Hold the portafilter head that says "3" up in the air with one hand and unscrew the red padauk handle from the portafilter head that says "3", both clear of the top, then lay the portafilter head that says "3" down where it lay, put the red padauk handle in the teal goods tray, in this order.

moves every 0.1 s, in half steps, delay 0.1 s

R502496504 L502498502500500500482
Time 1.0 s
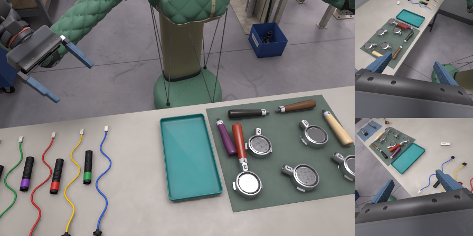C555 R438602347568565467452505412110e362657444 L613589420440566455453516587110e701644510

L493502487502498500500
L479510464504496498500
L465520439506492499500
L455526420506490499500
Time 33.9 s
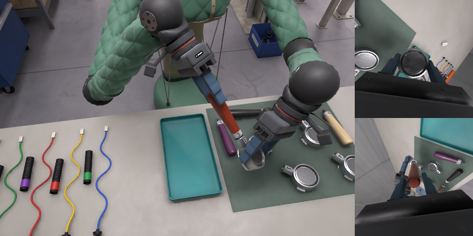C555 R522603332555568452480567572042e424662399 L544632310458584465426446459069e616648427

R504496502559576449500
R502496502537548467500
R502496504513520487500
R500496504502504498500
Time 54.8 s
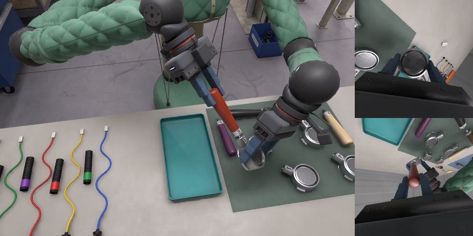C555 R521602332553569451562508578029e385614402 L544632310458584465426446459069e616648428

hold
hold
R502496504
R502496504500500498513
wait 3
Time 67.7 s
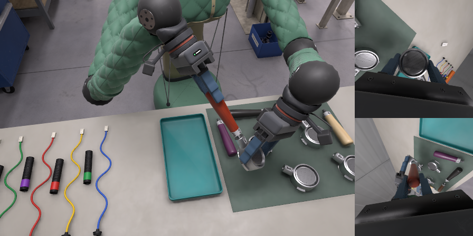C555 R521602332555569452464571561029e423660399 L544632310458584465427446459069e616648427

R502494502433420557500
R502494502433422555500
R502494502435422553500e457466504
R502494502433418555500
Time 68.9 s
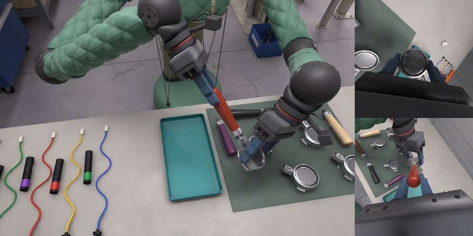C555 R521602332555568452485452414029e394632400 L544632310457583465427445460069e616648428

R502496502435420557500
R502496502435420557500
R502494504435420555500
R502494504435420555500
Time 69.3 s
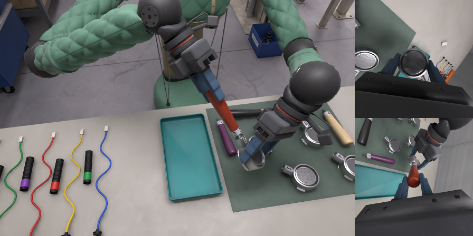C555 R521602332554569452552428454029e390625401 L544632310457583465426446460069e616648428

R502494504435420555500
R502494502435420555500
R502494502435418555500
R502494502435418555500
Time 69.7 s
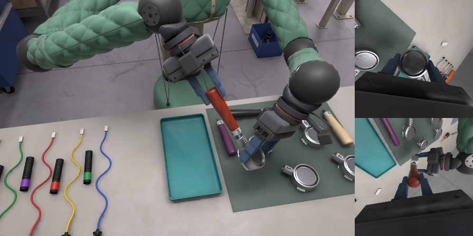C555 R521602332554570452584452524029e388619401 L544632310458584465426446460069e617648428

R502494504435418555500
R502494504448436542500
R502494504472466520500
hold
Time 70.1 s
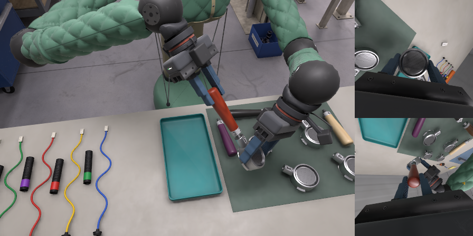C555 R521602332553570452565503576029e385615402 L544632310458584465426446459069e616648427

hold
hold
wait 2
R501494506
hold
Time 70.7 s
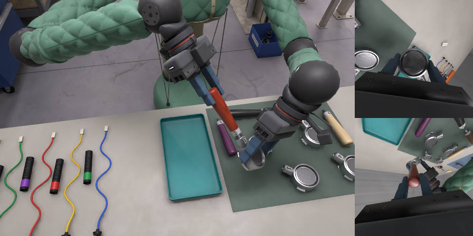C555 R521602332554569451561507579029e385614402 L544632310458584465426446459069e616648427

hold
hold
R502494504500498500513
hold
hold
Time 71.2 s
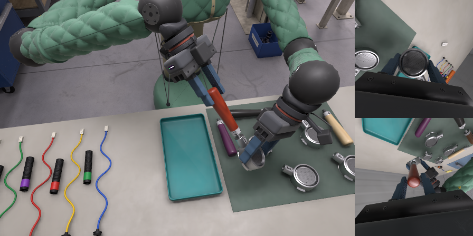C555 R521601332554569451561508579042e385614402 L544632310458584465426446459069e616648427

hold
R500498502513518487500
R500498502537548465500
R502498504554570450500
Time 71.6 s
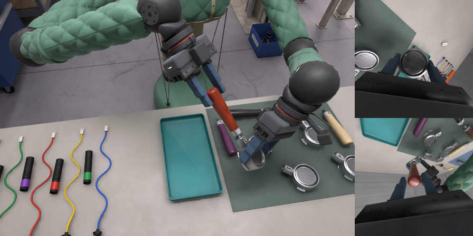C555 R521601332554569451568498573042e385615402 L544632310458584465426446459069e616648428

R504496504561578445500
R502496502563580443500
R502496502563582441500
R500496502563582441500
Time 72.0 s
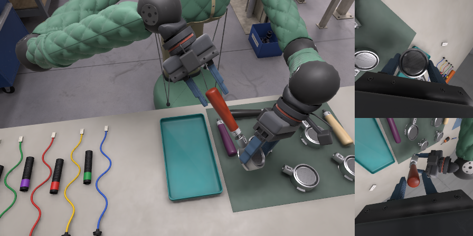C555 R521602332554568451583446516042e387619402 L544632310458584465426446459069e616648428

R502496504563582443500
R502496504563580445500
R502498504563580443500
R502496502561578443500
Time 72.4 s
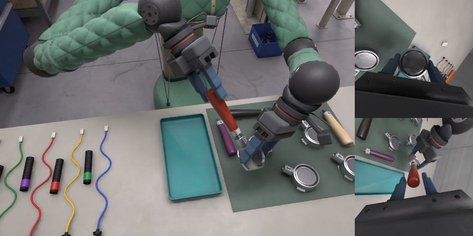C555 R521601333554569451543428446042e390625401 L544632310458584465426446460069e616648428

R502498502561578445500
R502496502561580445500
R502498502561580443500e535548495
R502496504561580443500
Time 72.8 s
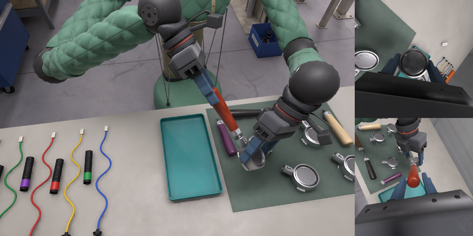C555 R520602332554569451484451414042e394632400 L544632310458584465426446459069e616648428

R500498504563580445500
R502496504563580443500
R502496502563582443500
R502498502561580445500
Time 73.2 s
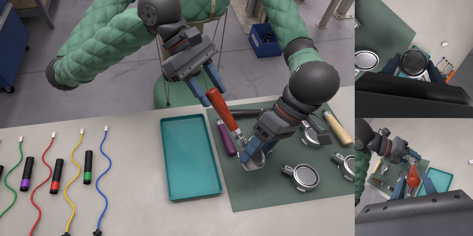C555 R520602333554569451424515437042e401641399 L544632310458584465426446460069e616648428

R502496502561580445500
R502498504561578445500e554556499
R502496504563580443500
R502498504563580443500
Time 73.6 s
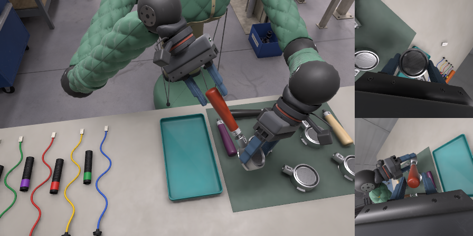C555 R520602333554569451422562502042e410650399 L544632310458584465426446459069e616648428

R502496502563580443500
R502496502561580445500
R502496502563580445500e580554501
R504496502561580445500
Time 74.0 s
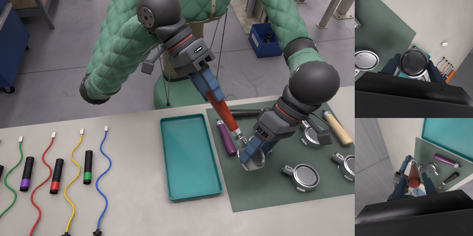C555 R520602332554569451472569566042e422660399 L544632310458584465426446459069e616648428

R504496502563580443500
R502496504550564454500
R502498504524532478500
hold
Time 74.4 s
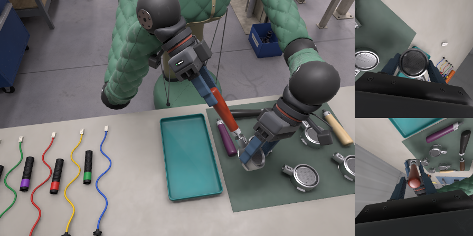C555 R520602332555569452527540588042e439670399 L544632310458584465426446459069e616648427

hold
hold
R502496502
hold
R502496502
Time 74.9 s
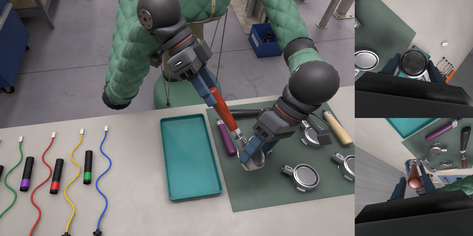C555 R520602332554568451532537587042e440670400 L544632310458584465426446460069e616648427

R502496502
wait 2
R502496502500500500460
R502496502500500500460
R502496504500500500464
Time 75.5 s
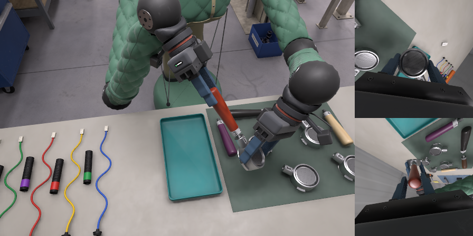C555 R520602332554568451532537587036e440670400 L544632310458584465426446460069e616648427

hold
R502496504487484513500
R502496502463452535500
R500496502443428551500
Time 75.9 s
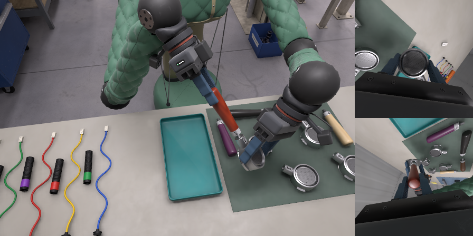C555 R521602332554569451528540587029e438670399 L544632310458584465426446459069e616648427

R498496504437422557500e422456497
R500496504435422559500
R502494502437422557500
R502494502437422557500
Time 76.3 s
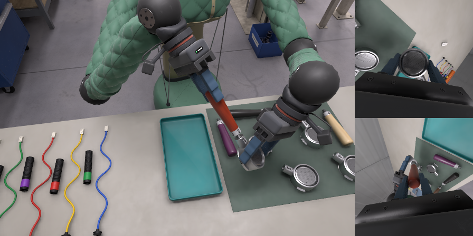C555 R521602332554569451456572554029e422660399 L544632310458584465426446460069e616648427

R500496502435420557500
R500496504435420557500
R500496504435420557500e455462504
R502494504435422557500
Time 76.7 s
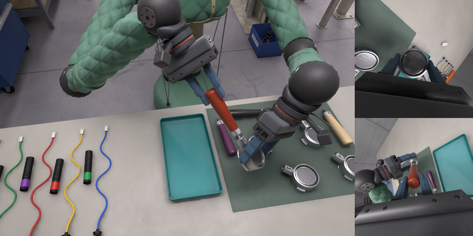C555 R520602332554569452417554484029e409649399 L544632310458584465426446459069e616648427

R502494502435422557500
R502494502435420557500
R500496502435418557500
R500496504435420555500
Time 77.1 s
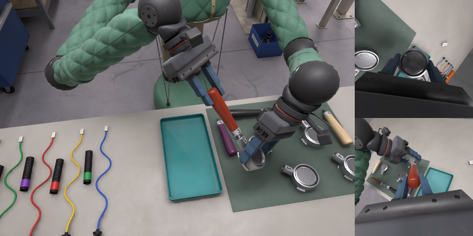C555 R521602332554569451433500426029e400640399 L544632310458584465426446459069e616648427

R500494504435420557500
R502494504435420557500
R502494504435420557500
R502496502435420557500
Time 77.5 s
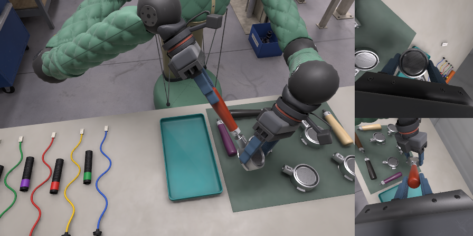C555 R520602332554569451484451414029e394632400 L544632310458584465426446459069e616648427

R500494502435420557500
R500494502437422555500
R500494504435420557500
R502494504435420557500
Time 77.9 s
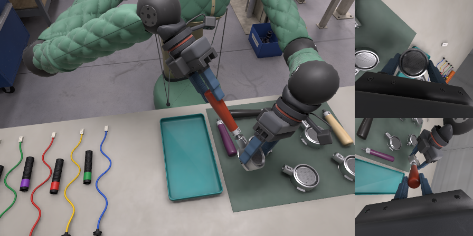C555 R520602332554569452558428462029e390625401 L544632310458584465426446459069e616648427

R502494502437420555500
R502494502437420555500
R502494504435420555500
R502494504435418557500
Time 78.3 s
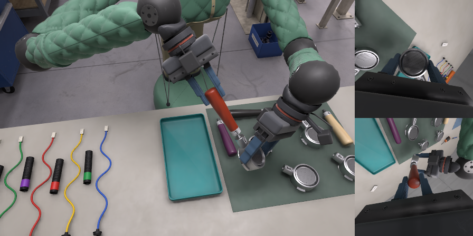C555 R520602332554569452584457532029e387619402 L544632310458584465426446459069e616648427

R502494504435418557500
R502494504448436544500
R502494504474468520500
hold
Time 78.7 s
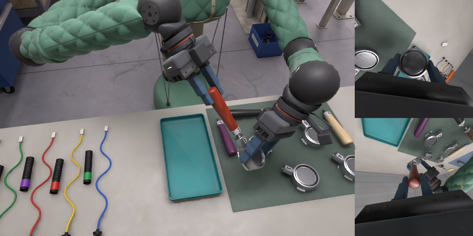C555 R520602333553569451562507578029e385614403 L544632310458584465426446459069e616648427

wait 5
R502494504
R502494504498498500500
hold
hold
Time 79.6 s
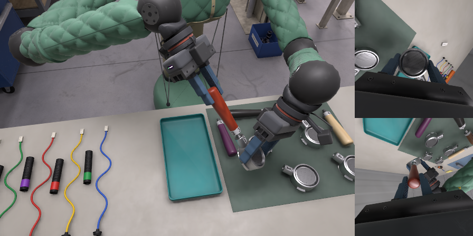C555 R520602333553569451561508578029e385614403 L544632310458584465426446459069e616648427

R502494504500500498513
hold
hold
hold
R502496504513516487500
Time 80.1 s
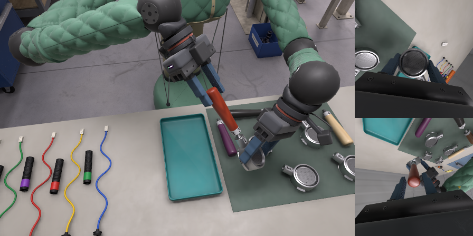C555 R520601333554569451562508578042e385614403 L544632310458584465426446459069e616648427

R502496504537546465500
R502498504554570450500
R502498502561580445500
R502496502561580443500
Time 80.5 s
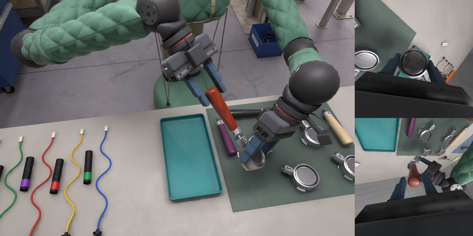C555 R520601333554569451579477556042e385617403 L544632310458584465426446460069e616648428

R502498502561580443500
R500496504563582443500
R502496504563582443500
R502496502561580443500
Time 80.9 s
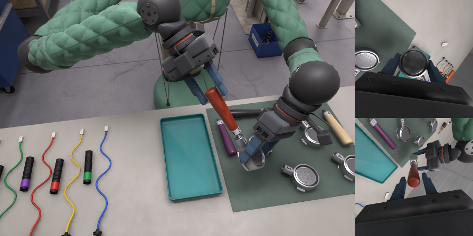C555 R520602333554569451574434488042e388622402 L544632310458584465426446459069e616648427

R502498502561580443500
R500496502563582443500
R502496504563580443500
R502496504561580443500
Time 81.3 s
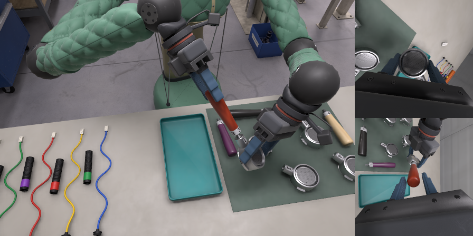C555 R520602333553569451519434428042e392628401 L544632310458584465426446459069e616648427

R502498504561580443500
R504496502561580443500e539548493
R502496502563582443500
R502496502563580445500
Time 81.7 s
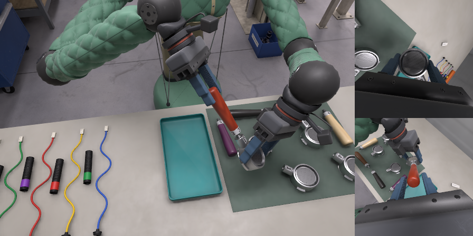C555 R520602333553569451452477415042e397636400 L544632310458584465426446459069e616648428

R502496504563580445500
R504498504563582443500
R502498504561582443500
R502496502561580443500e552556498
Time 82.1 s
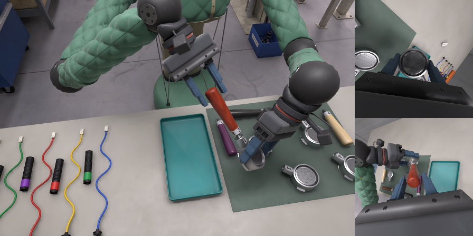C555 R520602333553570452416536459042e405644399 L544632310458584465426446459069e616648428

R502496502563580443500
R504496502563580443500
R502496504563580443500
R502496504563580445500e570556502
